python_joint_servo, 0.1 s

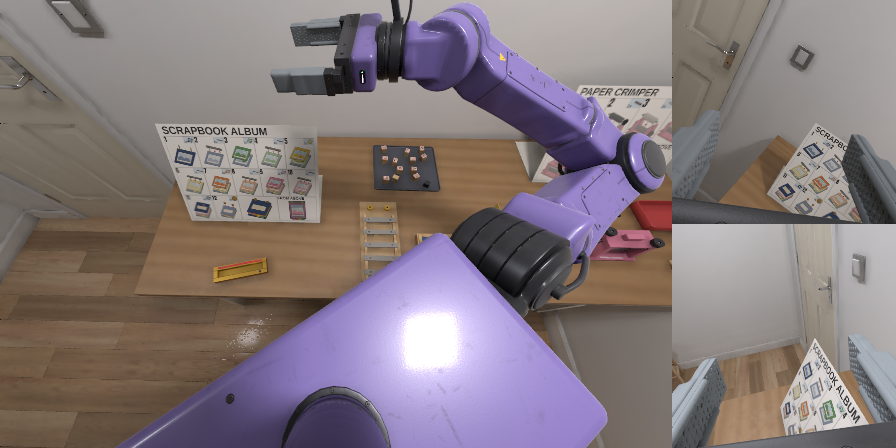R joints 152 101 52 141 94 35 -11, 445 -182 1314, 68 72 -14, 73 -68 3, 94. L joints 170 0 -77 144 131 -119 92, 331 435 1260, 96 -27 -7, -23 -92 32, 94. Torso joints 833. Base. Head -33 64. Camera 102 -34 1528, 36 -24 -90, -54 -84 0
right.servo_j([2.654, 1.759, 0.906, 2.465, 1.636, 0.613, -0.192])
right.gripper.move(0.094)
left.servo_j([2.962, 0.000, -1.350, 2.510, 2.294, -2.078, 1.614])
left.gripper.move(0.094)
torso.move(0.833)
base.move(0.000, 0.000, 0.000)
head.move(-0.576, 1.122)

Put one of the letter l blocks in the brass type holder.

right.servo_j([2.640, 1.694, 1.004, 2.391, 1.655, 0.858, -0.149])
left.servo_j([2.963, -0.002, -1.350, 2.510, 2.294, -2.077, 1.616])
head.move(-0.573, 1.121)
